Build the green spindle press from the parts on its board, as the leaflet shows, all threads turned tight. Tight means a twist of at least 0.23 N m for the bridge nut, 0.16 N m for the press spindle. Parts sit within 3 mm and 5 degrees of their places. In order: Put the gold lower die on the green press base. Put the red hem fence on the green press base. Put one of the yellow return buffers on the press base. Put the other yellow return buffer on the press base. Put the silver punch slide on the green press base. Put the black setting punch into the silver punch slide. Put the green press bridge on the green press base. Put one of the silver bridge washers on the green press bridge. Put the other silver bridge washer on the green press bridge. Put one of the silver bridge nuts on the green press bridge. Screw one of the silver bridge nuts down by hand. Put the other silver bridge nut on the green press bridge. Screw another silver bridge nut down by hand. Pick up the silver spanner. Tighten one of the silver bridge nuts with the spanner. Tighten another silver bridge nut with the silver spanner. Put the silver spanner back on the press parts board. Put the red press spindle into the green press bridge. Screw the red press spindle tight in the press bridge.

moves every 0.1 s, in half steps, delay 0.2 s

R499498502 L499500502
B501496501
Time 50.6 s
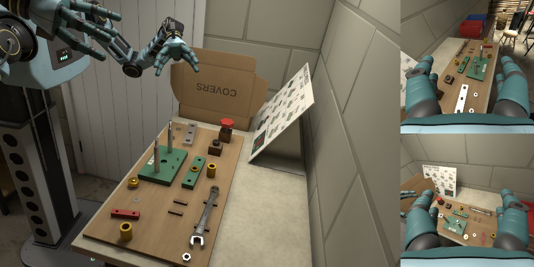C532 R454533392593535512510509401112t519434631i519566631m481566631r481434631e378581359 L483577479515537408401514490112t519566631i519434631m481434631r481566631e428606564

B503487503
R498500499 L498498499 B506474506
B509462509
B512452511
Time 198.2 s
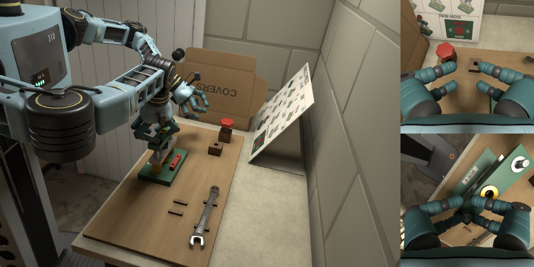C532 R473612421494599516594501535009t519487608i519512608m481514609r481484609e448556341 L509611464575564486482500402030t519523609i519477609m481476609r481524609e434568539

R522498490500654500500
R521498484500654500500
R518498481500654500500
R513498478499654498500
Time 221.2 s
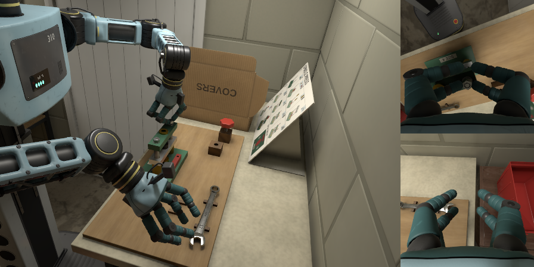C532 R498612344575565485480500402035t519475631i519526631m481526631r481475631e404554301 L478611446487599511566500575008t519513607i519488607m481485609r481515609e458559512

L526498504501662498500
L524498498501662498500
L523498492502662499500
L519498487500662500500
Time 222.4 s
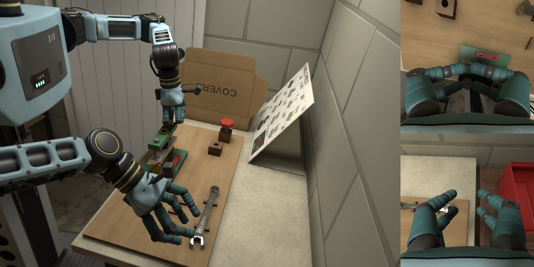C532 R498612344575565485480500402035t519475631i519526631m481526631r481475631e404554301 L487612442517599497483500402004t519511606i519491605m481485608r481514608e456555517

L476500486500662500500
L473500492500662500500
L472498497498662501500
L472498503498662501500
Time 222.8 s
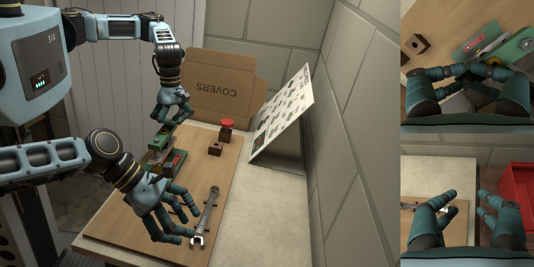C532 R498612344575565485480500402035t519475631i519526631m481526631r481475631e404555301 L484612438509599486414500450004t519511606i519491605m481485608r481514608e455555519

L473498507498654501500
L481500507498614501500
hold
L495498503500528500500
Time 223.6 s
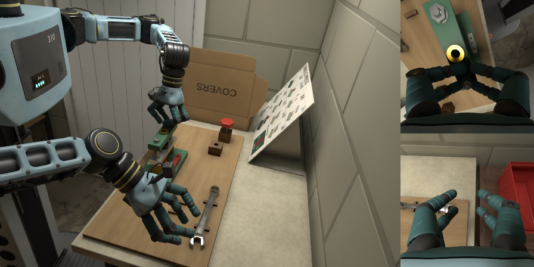C532 R498612344575565485480500402035t519475631i519526631m481526631r481475631e404555301 L478612439490598486419500558004t519511606i519491605m481486608r481514608e456556518

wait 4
L498498501500498500500
Lt500502501i500497501m500503498r500497498
L498498501500496500500t500506502i500492503m500498500r500502500
L500500500500488500500t500509503i500489504m500494501r500506501
L506500498500448500500m500494501e499492502
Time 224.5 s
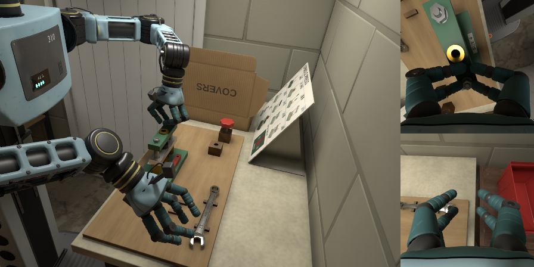C532 R498612344575565485480500402035t519475631i519526631m481526631r481475631e404555301 L478612438490598486418500558005t519512606i519491605m481486608r481515608e456556518

L514500496500402500500r500505500
L520498497500366500500m500498500r500502500
L523498500500348500500
L522498505500342500500i500499500
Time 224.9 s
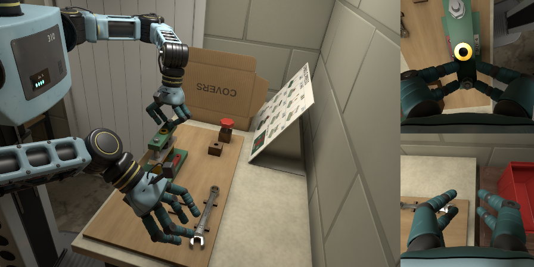C532 R498612344575565485480500402035t519475631i519526631m481526631r481475631e404554301 L480612438494598484405500531024t519520609i519481609m481480609r481521609e455556518

L523500509500340500500
L520500513499338498500
L517500518499338498500e507492488
L512498524499338498500
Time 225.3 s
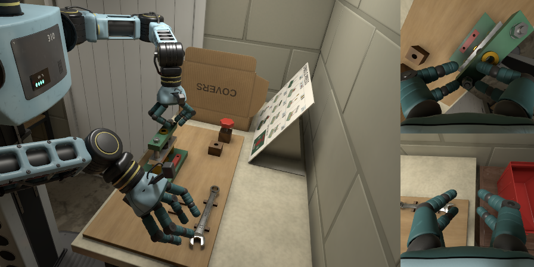C532 R498612344575565485480500402035t519475631i519526631m481526631r481475631e404554301 L484612438508599485414500450025t519520609i519480609m481479609r481521609e455555519

L509498527499338498500
L503498526499338498500
L497498528499338498500
L491500527500338500500
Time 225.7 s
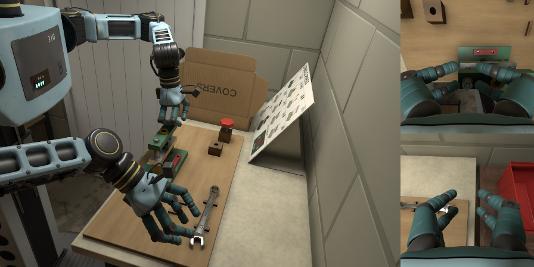C532 R498612344575565485480500402035t519475631i519526631m481526631r481475631e404555301 L487612442517599497483500402025t519520609i519479609m481479609r481521609e456554518

L486500524500338500500
L481500522500338500500e510504477
L477498516500340500500
L474498511500340500500
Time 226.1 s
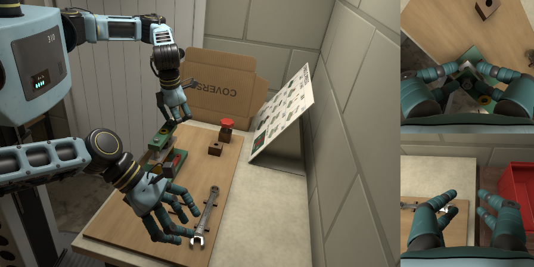C532 R498612344575565485480500402035t519475631i519526631m481526631r481475631e404555301 L486612446513599511564500423025t519520609i519479609m481479609r481521609e457555514

L473498507500340500500
L472500503500338500500
L472500497501338502500
L473500491501338502500
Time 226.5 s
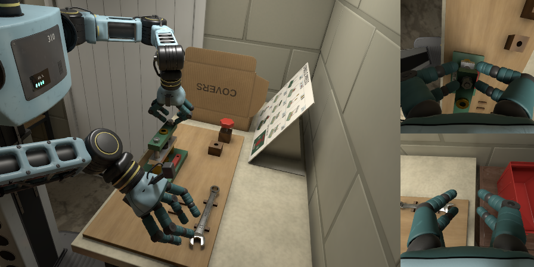C532 R498612344575565485480500402035t519475631i519526631m481526631r481475631e404554301 L482612448500599516600500499025t519520609i519479609m481479609r481521609e458556512

L476500486501338502500
L480498480501338502500
L486498479501346502500e495504512
L492498484501388502500e495502512
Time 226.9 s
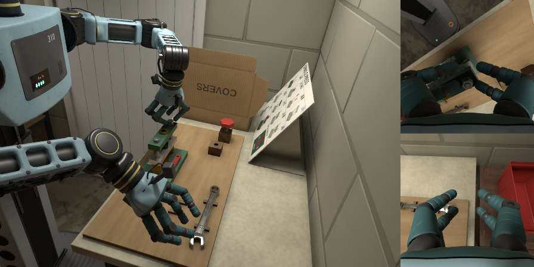C532 R498612344575565485480500402035t519475631i519526631m481526631r481475631e404554301 L478612446487599511565500576025t519520609i519479609m481479609r481521609e458559512

L494500493500434500500
L498500499500472500500
hold
hold
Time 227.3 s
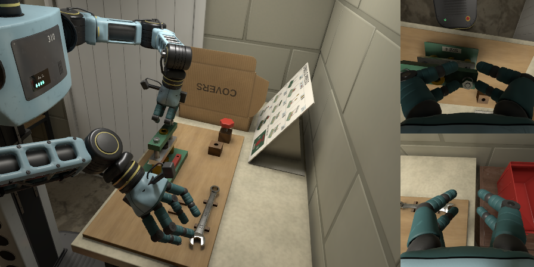C532 R498611344575565485480500402035t519475631i519526631m481526631r481475631e404554301 L476612443483599502512500599025t519520609i519479609m481479609r481521609e457560513

hold
L498498501500502500500t500495500i500505500m500505500r500495500
L497498503500504500500
L497498503500506500500t500495500i500505500m500505500r500495500
L497500505500514500500t500495500i500505500m500505500r500495500
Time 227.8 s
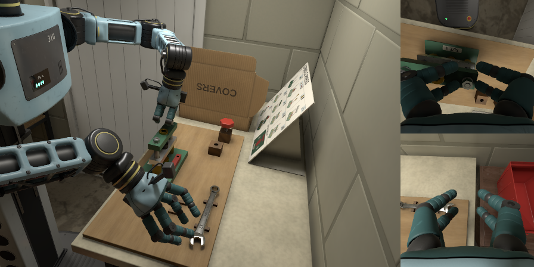C532 R498612344575565485480500402035t519475631i519526631m481526631r481475631e404554301 L476612443483598502510500599023t519520609i519480609m481480609r481520609e457560514

L501500510500552500500t500495500i500505500m500505500r500497500
L505500517500596500500t500499499i500502499m500502499r500498499
L509500520500634500500t500500498i500502497m500504497r500496497
L514500521500652500500t500499497i500504496m500506495r500494495
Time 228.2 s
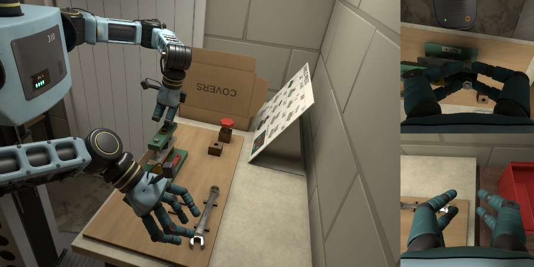C532 R498612344575565485480500402035t519475631i519526631m481526631r481475631e404554301 L476612444483598503519500598010t519513609i519486609m481485610r481516610e457560513

L519500518500658500500
L522500515499660498500t500499499i500502498
L525498508499662498500
L526498504501662498500
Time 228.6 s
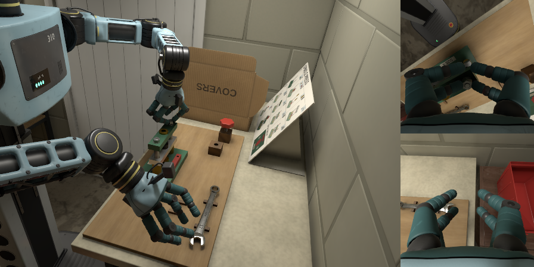C532 R498612344575565485480500402035t519475631i519526631m481526631r481475631e404554301 L478612447489599513580500559006t519512606i519490606m481486609r481515609e458558512

L524498498502662499500
L523498492502662499500e498482507
L521498486502660499500
L518498481499660498500i500500501
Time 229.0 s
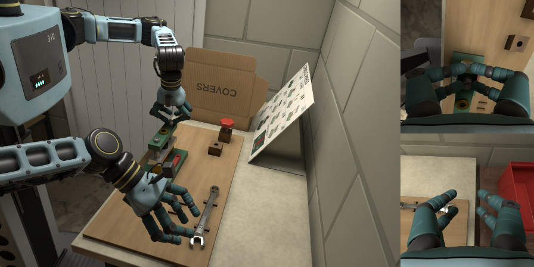C532 R498611344575565485480500402035t519475631i519526631m481526631r481475631e404554301 L482612448502599516599500488005t519511606i519491605m481486609r481515608e458557512

L513498478499660498500
L508498475499662498500
L502498475499662498500
L495498474500662500500
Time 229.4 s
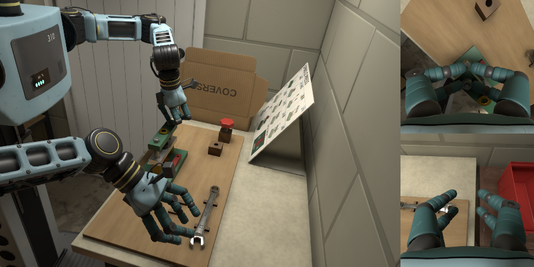C532 R498612344575565485480500402035t519475631i519526631m481526631r481475631e404554301 L486612445515599508546500411005t519511606i519490606m481485609r481515608e457555515

L490498476500662500500
L484498477500662500500
L478498481499662498500e494500510
L476498486498662499500e496500507
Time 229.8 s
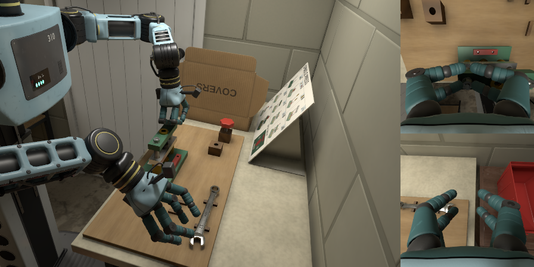C532 R498612344575565485480500402035t519475631i519526631m481526631r481475631e404554301 L486612441516599494462500408005t519511606i519490606m481486609r481515608e456555518

L473498491498660501500e499502502
L472498497500660500500e503502495
L471498501500662500500
L473498507500654500500
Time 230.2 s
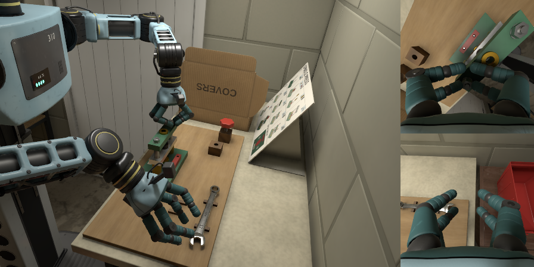C532 R498612344575565485480500402035t519475631i519526631m481526631r481475631e404554301 L483612438505599484405500470005t519511606i519491606m481485609r481515608e455555519

L481498507500614500500
hold
L495498503500528500500
L496498501500510500500
